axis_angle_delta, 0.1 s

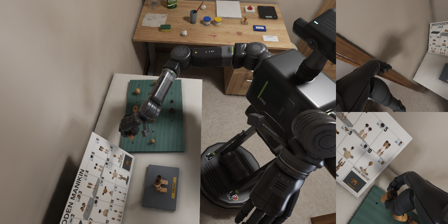R 640 -239 147, 6 -2 -100, 92 -38 6, 21, tips 16 27 124, 24 64 125, 6 64 125, -10 43 56, -22 42 51. L 434 264 527, 0 0 -100, -87 -50 0, 96, tips 15 12 123, 21 -106 124, 4 -106 125, -13 -107 122, -28 -104 102. Base. Camera 649 271 1050, -22 -51 -83, -91 41 -1

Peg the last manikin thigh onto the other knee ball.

right position: -0.7 5.7 0.6; rotation: -0.02 0.04 -1.00 1.5; gripper: 0.7; thumb: 0.2 1.7 -0.5; index: -0.2 -0.8 -0.3; middle: 0.0 -0.6 -0.2; ring: 0.0 0.0 0.0; little: 0.0 0.0 0.0
left position: 0.0 0.0 0.0
base: 0.0 0.0 0.0
